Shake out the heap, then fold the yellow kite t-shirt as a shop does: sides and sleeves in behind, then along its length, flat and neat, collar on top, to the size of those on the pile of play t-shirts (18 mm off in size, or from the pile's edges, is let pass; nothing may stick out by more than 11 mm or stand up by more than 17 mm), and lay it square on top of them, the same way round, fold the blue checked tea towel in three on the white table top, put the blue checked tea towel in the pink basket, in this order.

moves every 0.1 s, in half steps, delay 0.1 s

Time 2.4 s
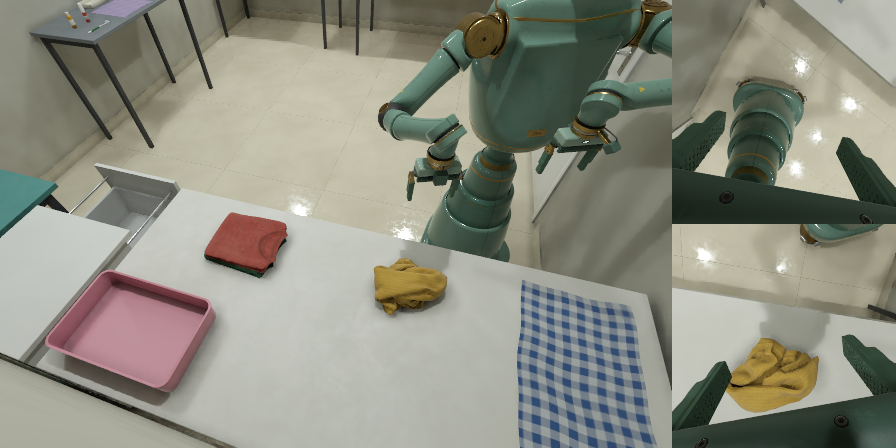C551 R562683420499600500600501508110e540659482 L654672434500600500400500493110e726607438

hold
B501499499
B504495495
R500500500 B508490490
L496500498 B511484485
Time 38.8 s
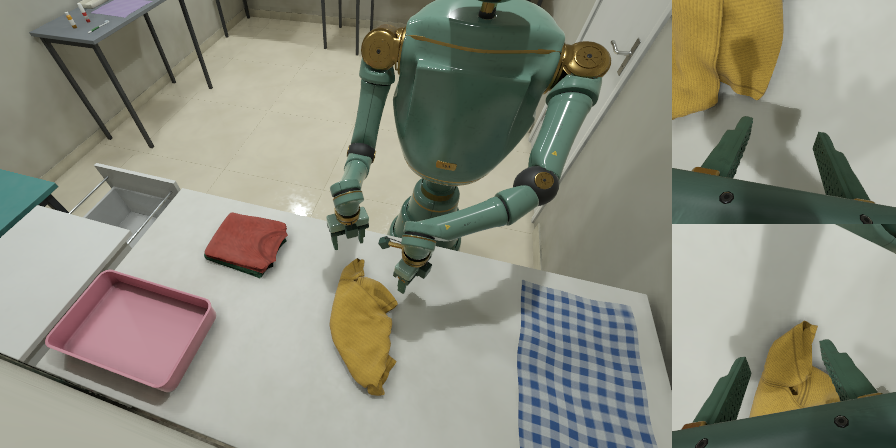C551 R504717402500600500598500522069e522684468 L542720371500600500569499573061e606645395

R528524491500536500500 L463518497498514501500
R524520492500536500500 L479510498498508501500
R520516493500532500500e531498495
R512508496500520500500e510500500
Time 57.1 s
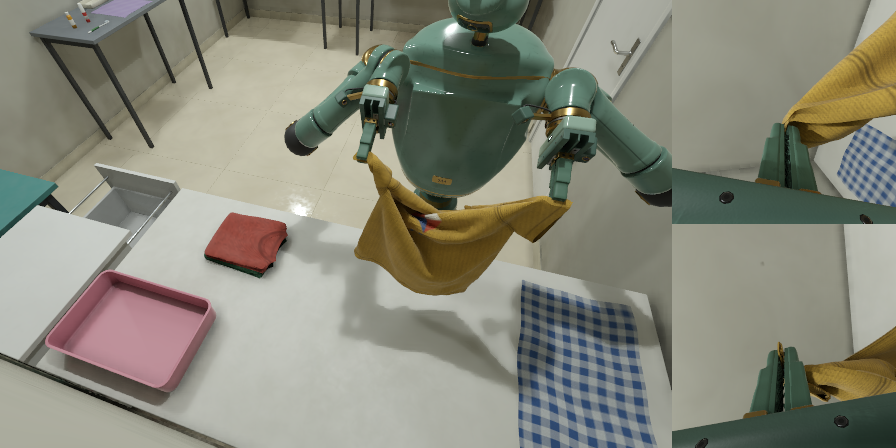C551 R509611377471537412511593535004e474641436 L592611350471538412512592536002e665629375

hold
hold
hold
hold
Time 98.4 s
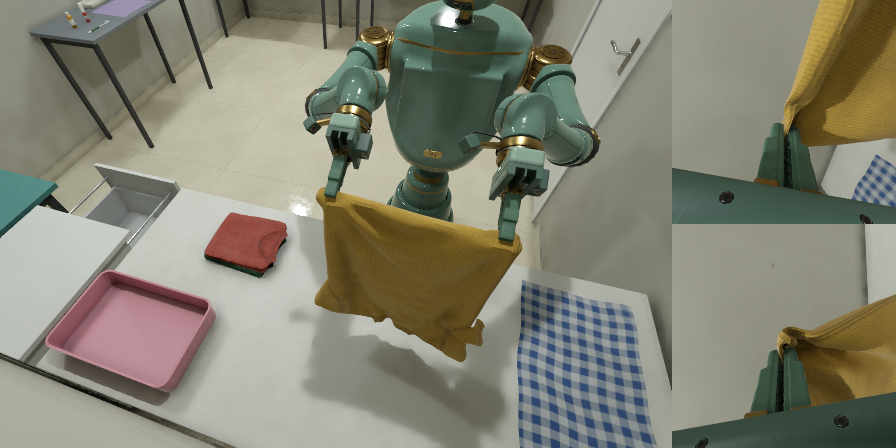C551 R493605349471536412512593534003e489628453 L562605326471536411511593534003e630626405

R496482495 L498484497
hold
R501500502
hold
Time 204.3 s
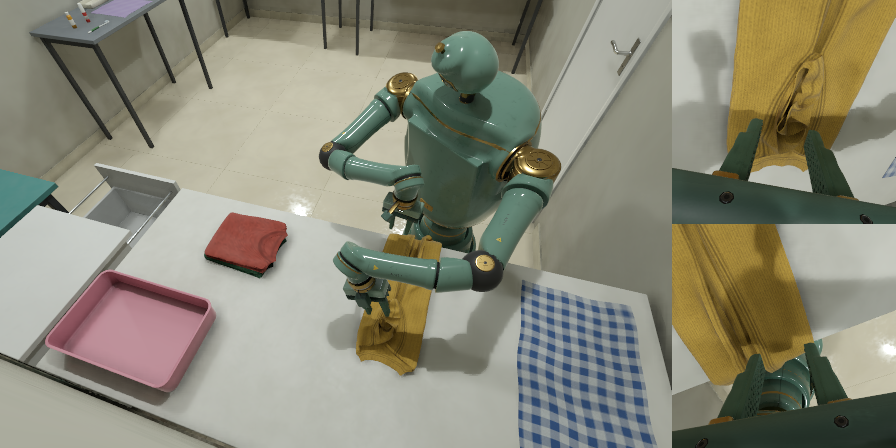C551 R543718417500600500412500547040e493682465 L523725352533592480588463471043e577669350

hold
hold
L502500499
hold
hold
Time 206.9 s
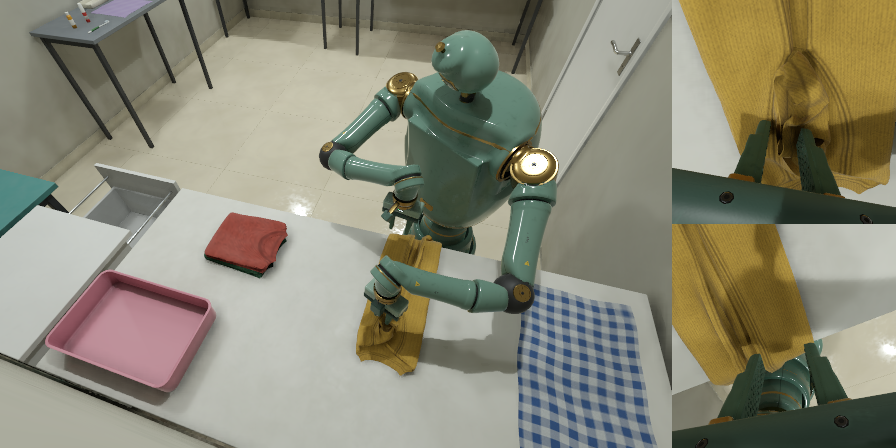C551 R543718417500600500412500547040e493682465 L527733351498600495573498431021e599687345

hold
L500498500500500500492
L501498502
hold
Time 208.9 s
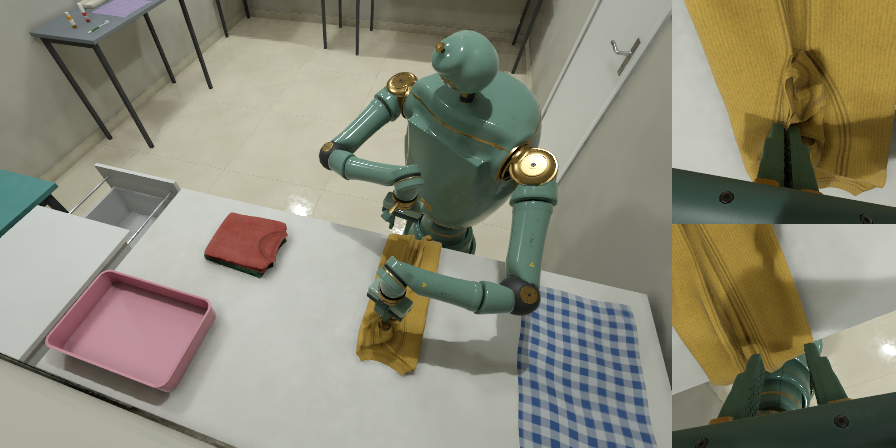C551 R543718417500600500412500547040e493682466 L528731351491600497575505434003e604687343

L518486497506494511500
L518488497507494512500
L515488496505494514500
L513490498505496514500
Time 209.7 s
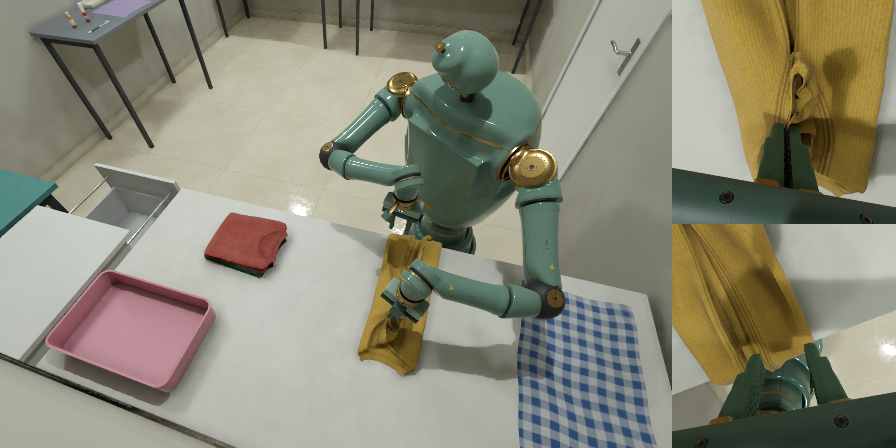C551 R543718417500600500412500548040e493682466 L533728350479598502577518438003e615688341

hold
hold
L501502502504500512500
L501504502508500524500
L501502502510500530500
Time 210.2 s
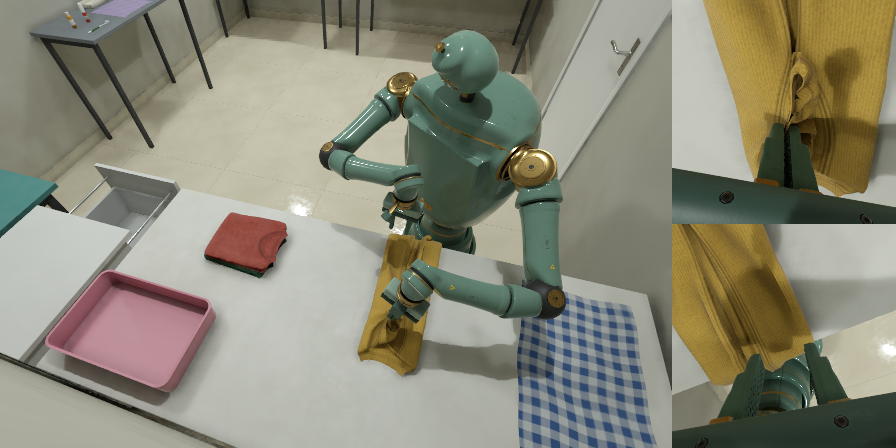C551 R543718417500600500412500547040e493682465 L533729350473596503576523439003e620689342

L498500501509500528515
L498498501506500518504
L498498501
hold
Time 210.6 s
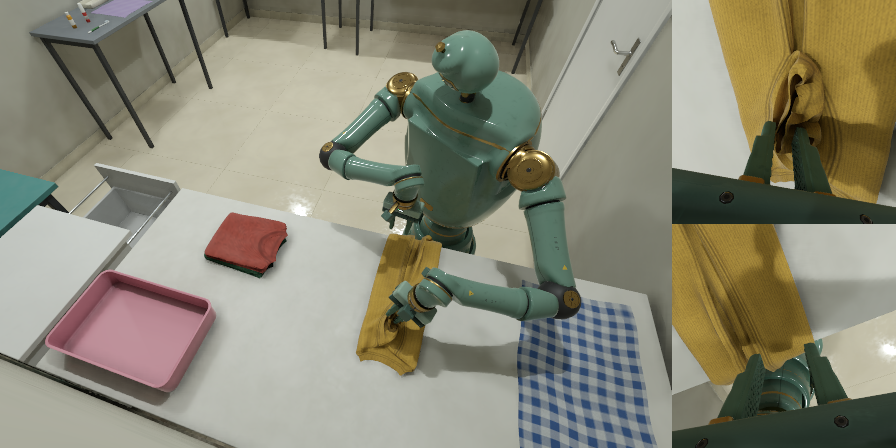C551 R543718417500600500412500547040e493682466 L532728350458591508571538441005e627691343

L501500502500500500506
hold
hold
hold
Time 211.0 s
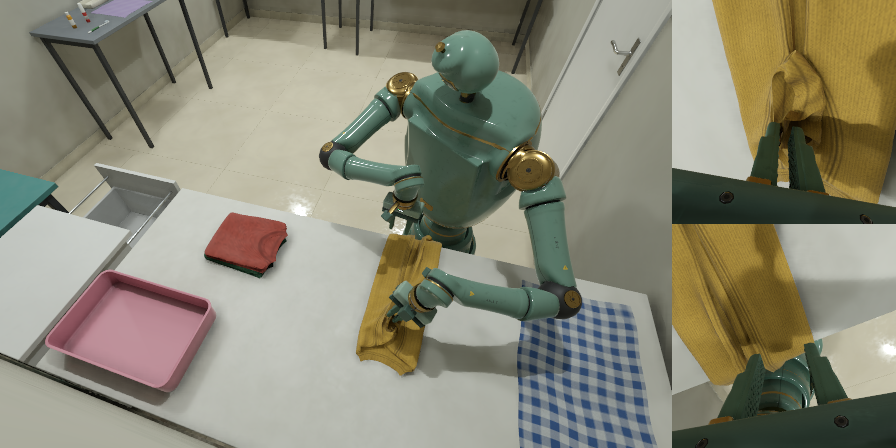C551 R543718417500600500412500547040e493682465 L533729350458590509571538441011e627691343

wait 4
L510494497502496499506
L522488496503490498512
L531482495505486496500
L534480495505486496506
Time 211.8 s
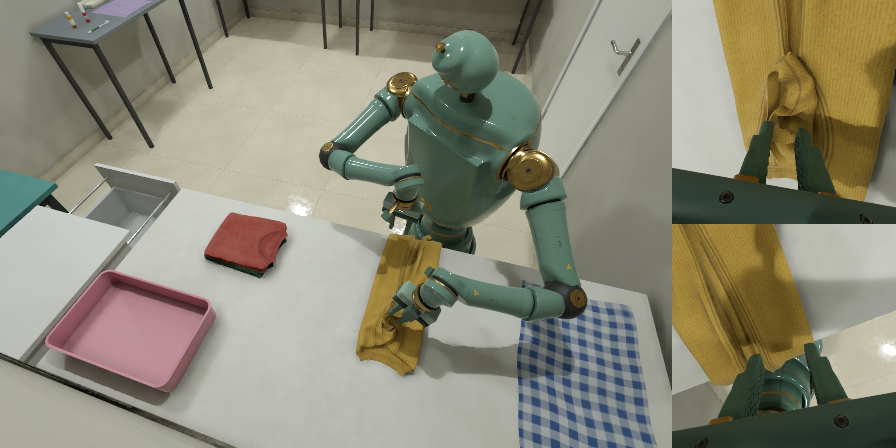C551 R543718417500600500412500547040e493682465 L536727349459591508575538446023e630689342

L537478493505488496500
L540478493505488496506
L538480491505488496500
L535480494506488495505
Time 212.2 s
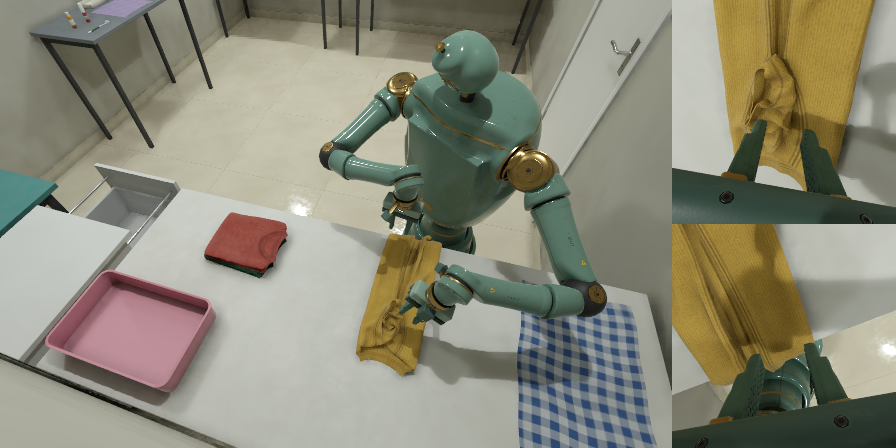C551 R543718417500600500412500547040e493682466 L545722347461592507581538455035e638683341

L531482495505488494500
L526486495504488495500
L516492498
hold
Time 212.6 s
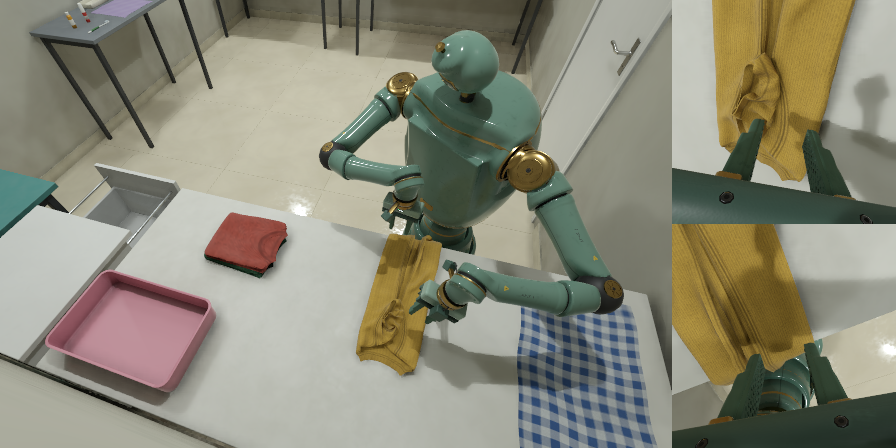C551 R543718417500600500412500547040e493682466 L550719346463593507585537462040e642678340

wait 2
L500498500500498500500
L496500501500500500503
L471502504498504491500
L446502508496506485493
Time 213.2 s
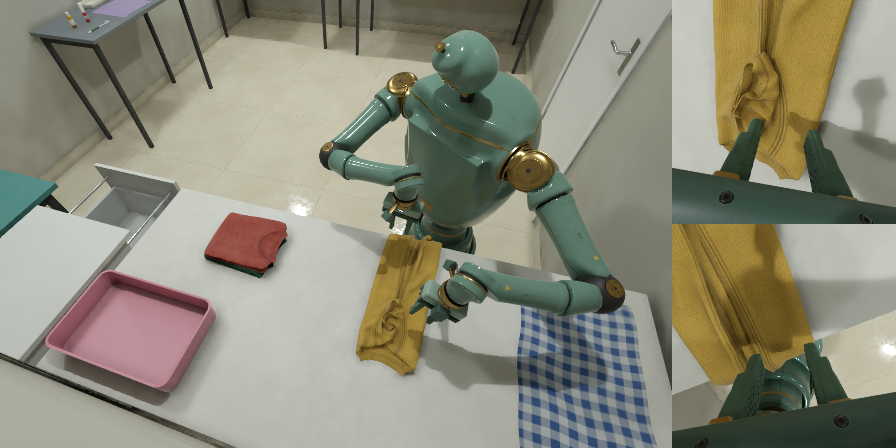C551 R543718417500600500412500547040e493682465 L549720346464593507585536462043e638680340

L436502510494508482500
L441504511493510480500
L447504509496508481500
L456506508496508481496
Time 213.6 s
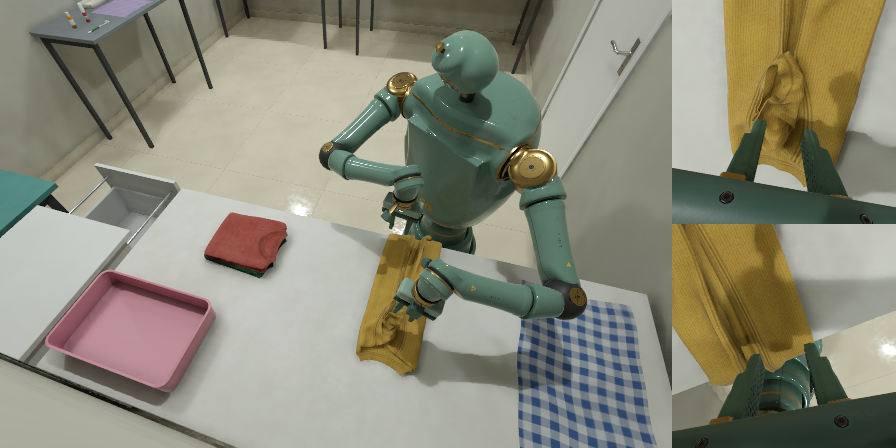C551 R543718417500600500412500547040e493682465 L535721349480598506587521455036e616683340

L466506505494508482500
L476506505494508482500
L485506506495506486500
L491508504497502492500
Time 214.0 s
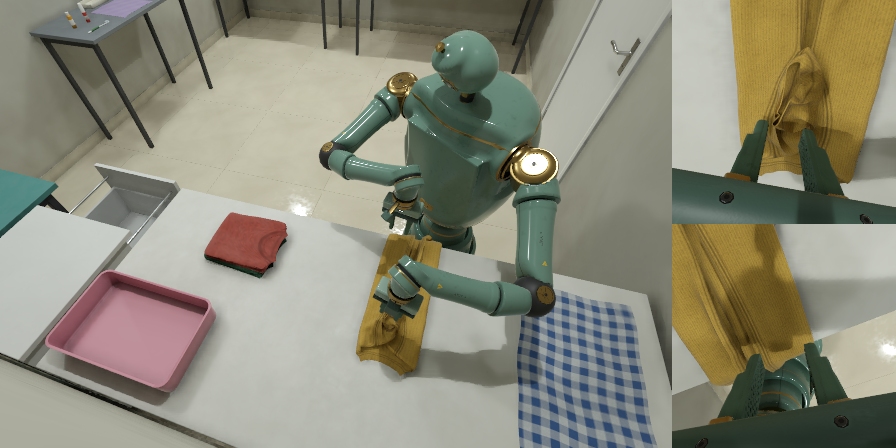C551 R543718417500600500412500547040e493682465 L529722350492600503586509450032e604682341

L492512503499500496500
L494514502498500497503
L497514502496500495500
L497516502498500494497
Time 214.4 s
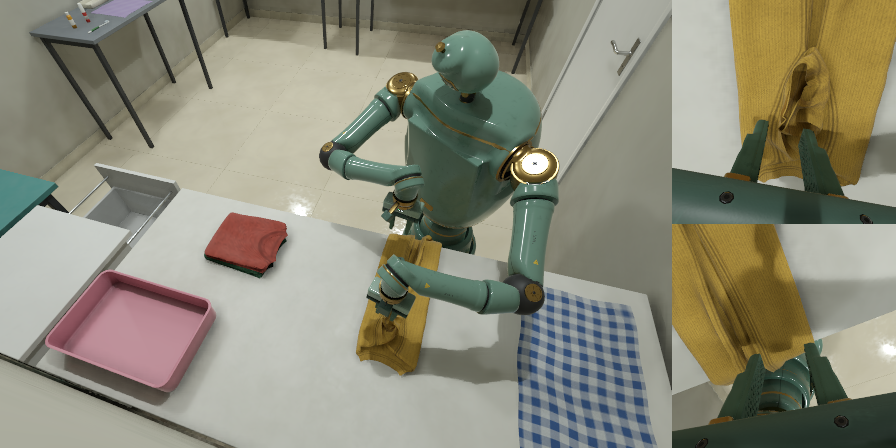C551 R543718417500600500412500547040e493682465 L527725350496600502586504449035e601682342

L497518502498500494500
L500518500
L501510502499500498500
L501502502
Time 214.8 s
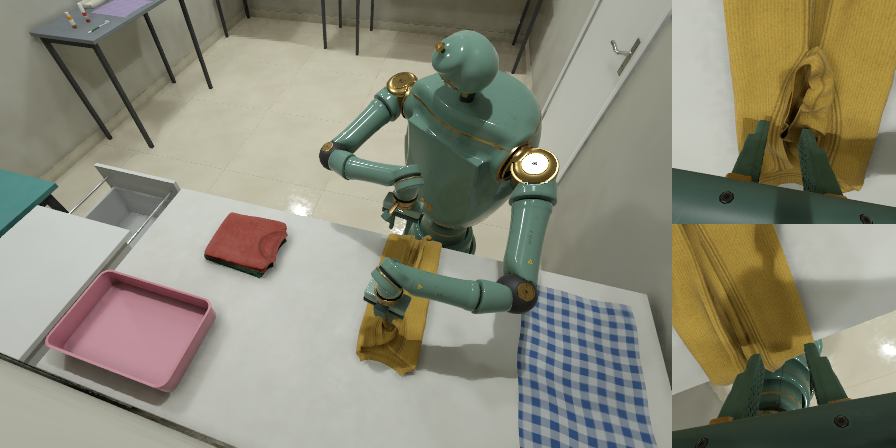C551 R543718417500600500412500547040e493682465 L527729350500600501586501449030e599684343

hold
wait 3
L499502496
L498506491
hold
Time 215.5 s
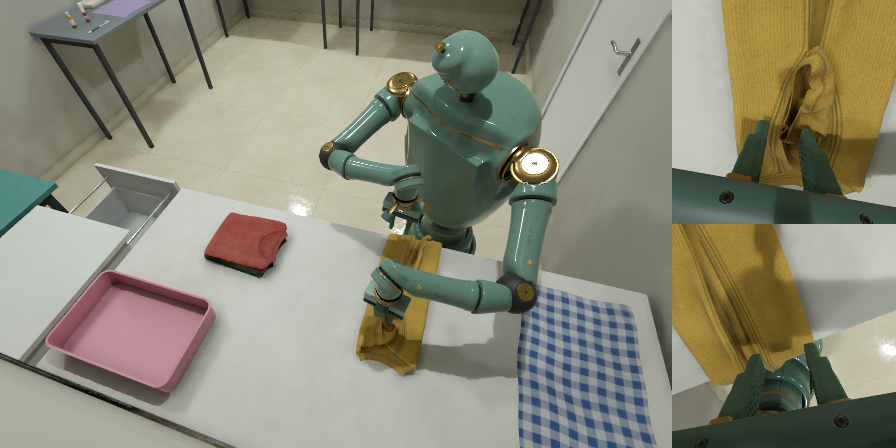C551 R543718417500600500412500547040e493682466 L527730350500600500586500449030e599684343

L502502499500500500495
L504500499
L506500498500500500495
L506500498
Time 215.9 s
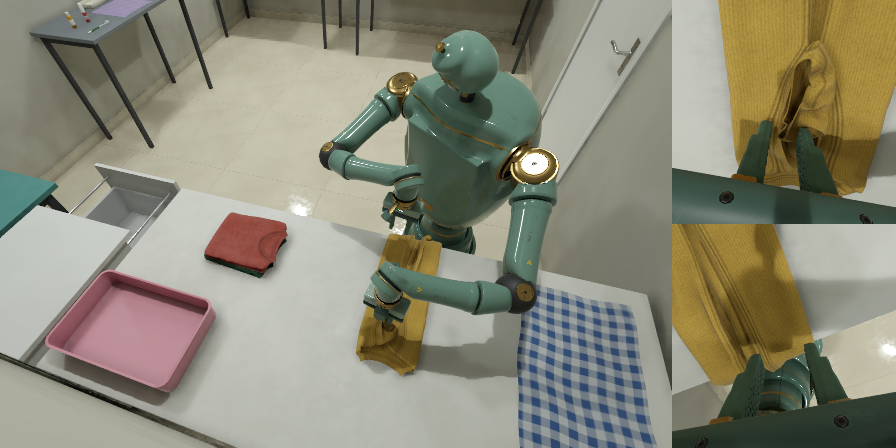C551 R543718417500600500412500547040e493682465 L527730349500600500586500449020e599684343

L504500499500500500495
L503498498
L505500496500500500494
L506502498
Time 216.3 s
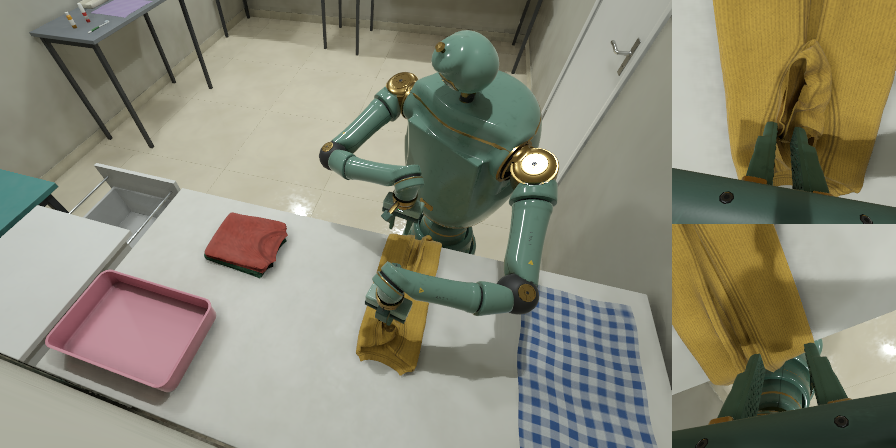C551 R543718417500600500412500547040e493682466 L528730348500600501586500449008e600684343

L506502498500500500497
L506502498
L506502498
hold
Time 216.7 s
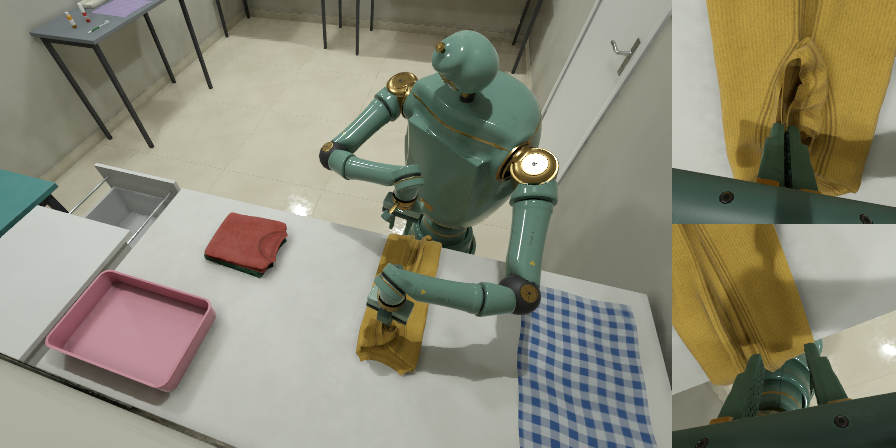C551 R543718417500600500412500547040e493682466 L529731348500600501586500449003e601685343

L504500499
hold
hold
hold
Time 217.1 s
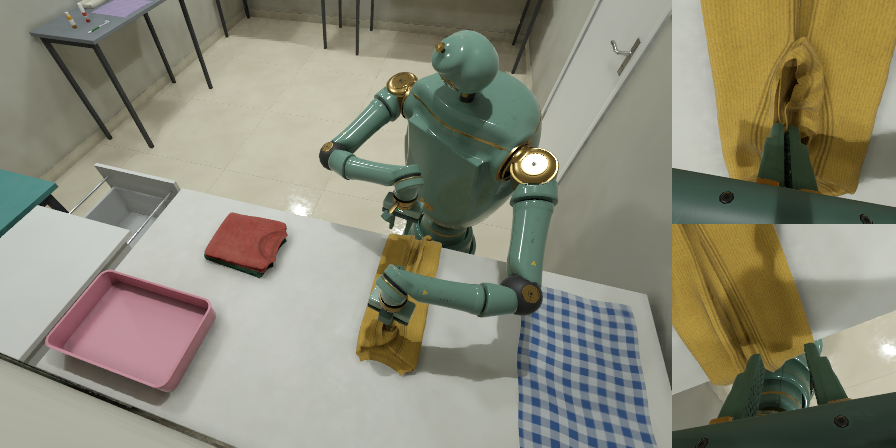C551 R543718417500600500412500547040e493682465 L530731347500600501586500449003e602685343

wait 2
L503498500501496504500
L507494500502492509500
L512492499503490510500
L516492498506490511500
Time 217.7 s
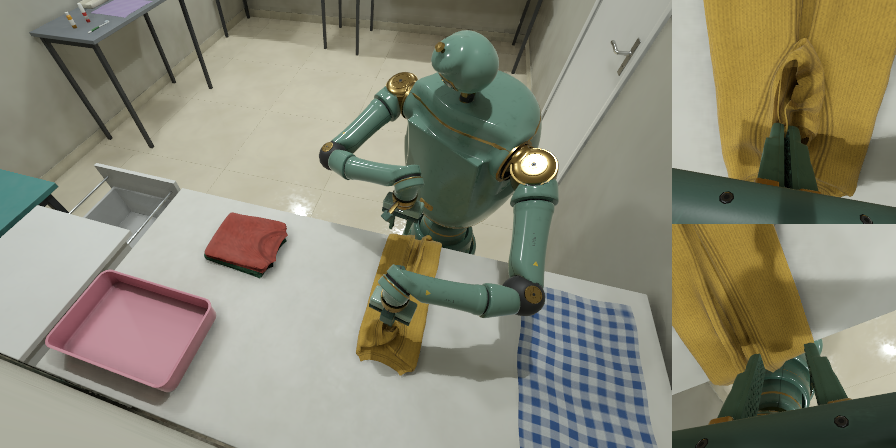C551 R543718417500600500412500547040e493682465 L531731347496600501588505453003e606685342

L514492499506492511500
L514492499506492511500
L512494499504490509500e532510499
L510494497503492510500
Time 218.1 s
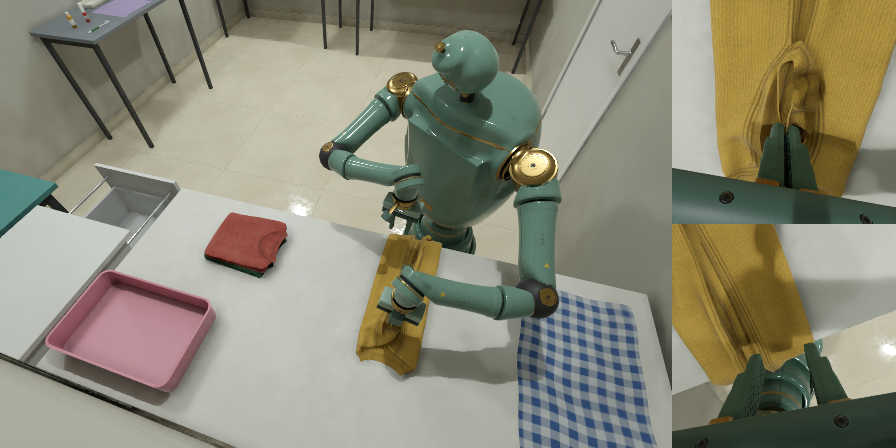C551 R543718417500600500412500547040e493682465 L534729347487599505590513459003e613686341

L507496500502496506500
hold
hold
hold
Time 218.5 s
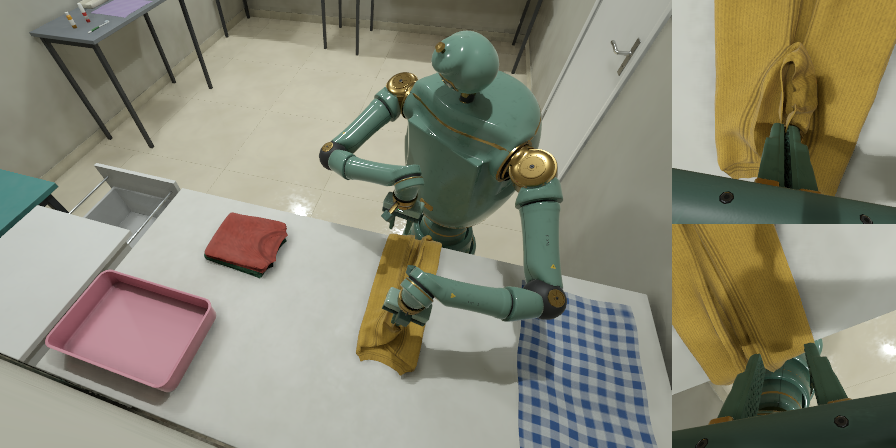C551 R543718417500600500412500548040e493682465 L535729347484599506591517462003e615687341

L500498500
hold
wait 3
L506500501503494508500
L509502498508490514500
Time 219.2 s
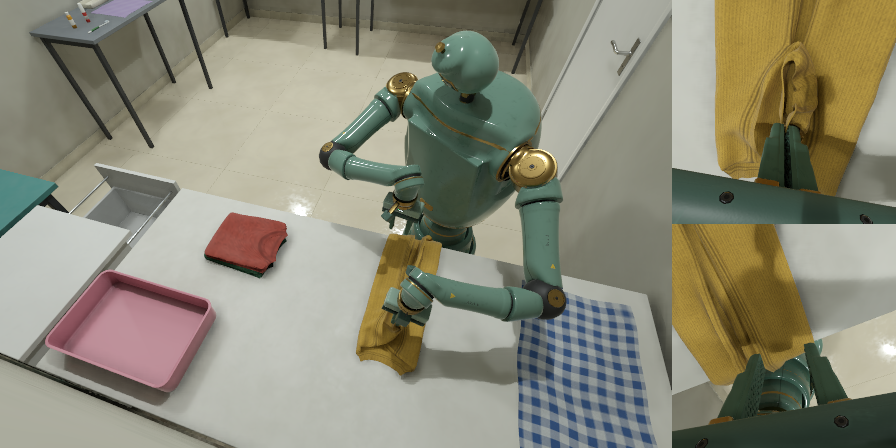C551 R543718417500600500412500547040e493682465 L535729347482598506591519464003e617687341

L514502495509490516500
L518504494509490516500
L520504493509490516500
L521504492508490514500
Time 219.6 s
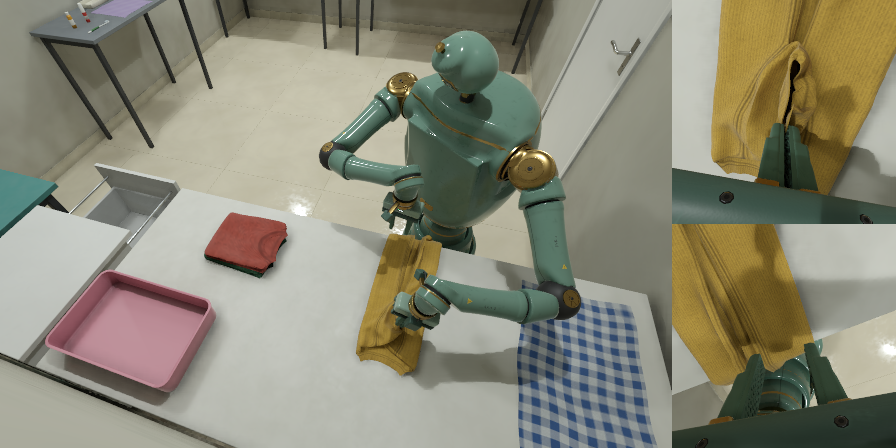C551 R543718417500600500412500548040e493682465 L538730345470595511591532472003e627688341

L522504493508490514500
L521504495509490516500
L520504493509490516500
L518502491509490516500
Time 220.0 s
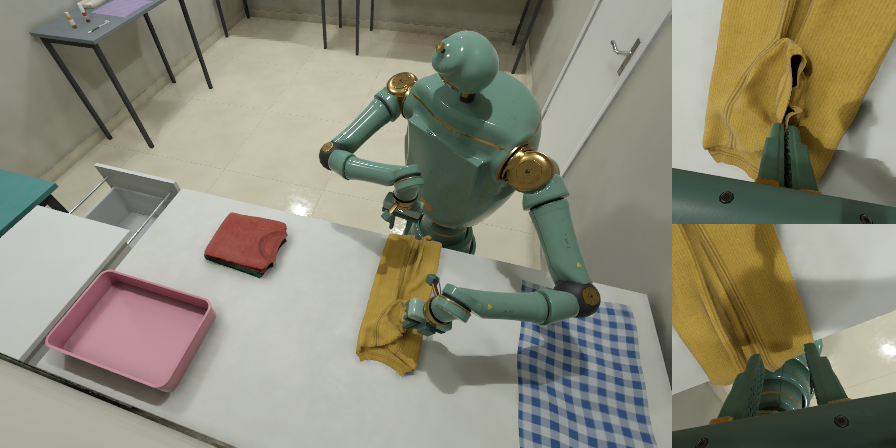C551 R543718417500600500412500547040e493682465 L543731343459590514588543482003e638687343

L515502494511490514500
L512502496510490513500
L506500498504494509500
hold
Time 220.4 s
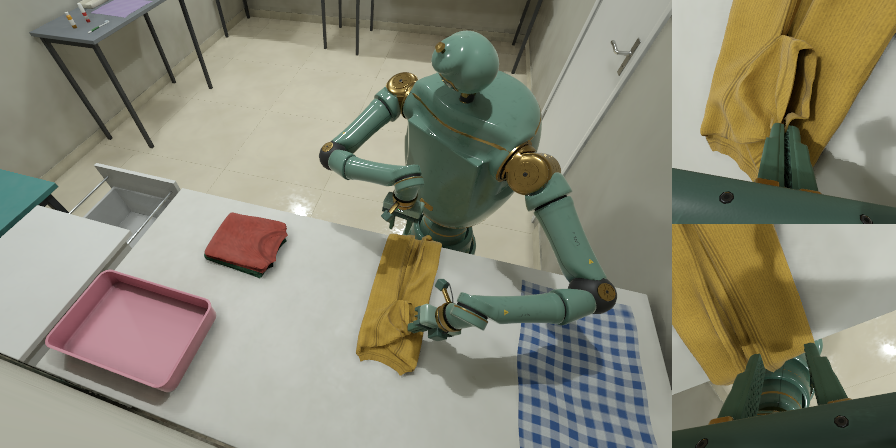C551 R543718417500600500412500548040e493682465 L545731342450585516585552490003e645686344

hold
hold
L504502502505498504500
L507504502510494510500
L508506501510492513500
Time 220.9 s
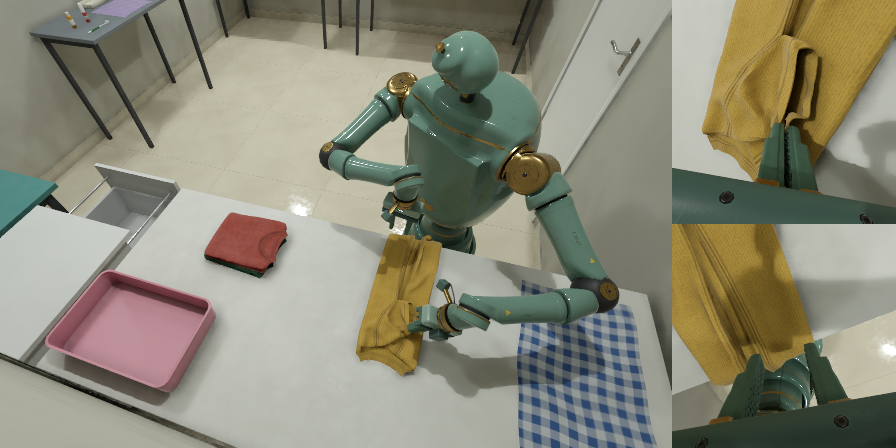C551 R543718417500600500412500547040e493682465 L546732342448583518584554492003e647685344

L510508500510492513500
L510508500510492513500
L509508498510492513500
L507508500511494512500
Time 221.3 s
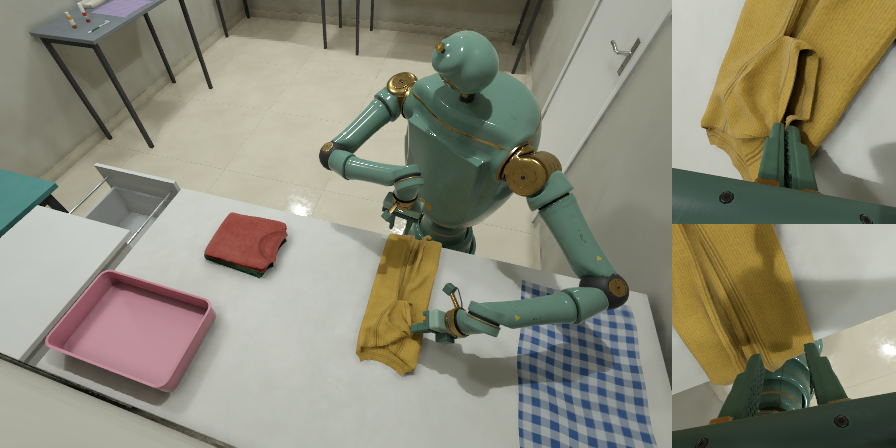C551 R543718417500600500412500547040e493682465 L548733342439576520578562502003e653684346

L507506500510494513500
L504502499506496508500
hold
L501500502
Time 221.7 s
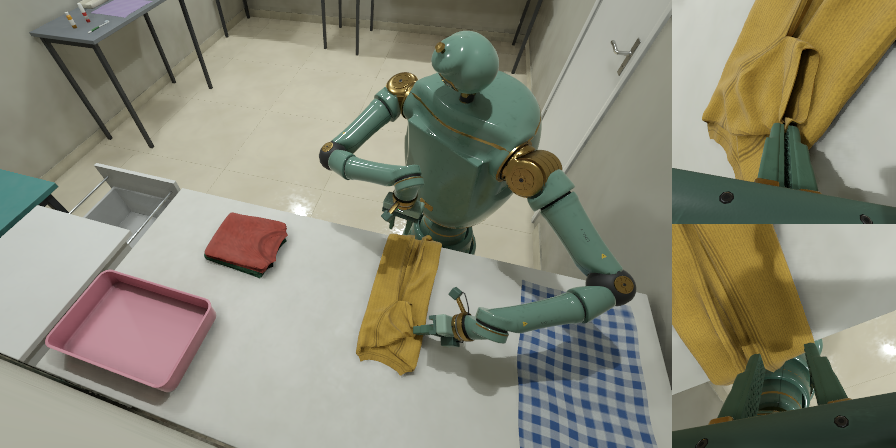C551 R543718417500600500412500548040e493682465 L549734342433571523573567508003e655684347

hold
hold
L500498500
L500498500500500500506
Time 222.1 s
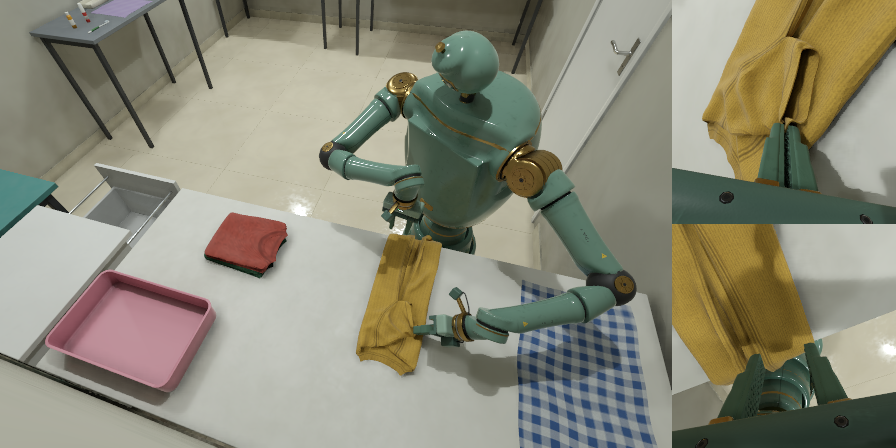C551 R543718417500600500412500547040e493682465 L549734342433571523574567508003e655684347

L497498500
L497498500500500500509
L497498500
L500498500
